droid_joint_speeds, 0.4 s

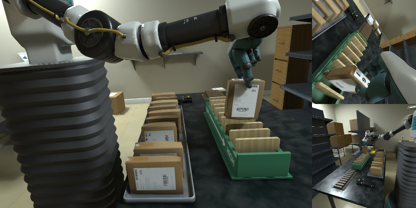R joints 51 27 45 -122 93 75, 603 -288 971, 27 0 -96, 7 100 2, 13, tips 16 27 124, 15 67 125, 7 44 64, -10 42 57, -22 41 52. Torso joints 381. Base. Camera 369 -796 1093, -1 95 -31, 100 -2 -9

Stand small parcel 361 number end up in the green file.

[0.01, -0.02, -0.11, -0.02, -0.06, -0.08, 1.00, 0.000, 0.000, 0.000, 0.000, 0.000, 0.000, 0.000, 0.000, 0.000, 0.000, 0.000, 0.000, 0.000, 0.000, 0.000, 0.000, 0.000, 0.000, 0.000]
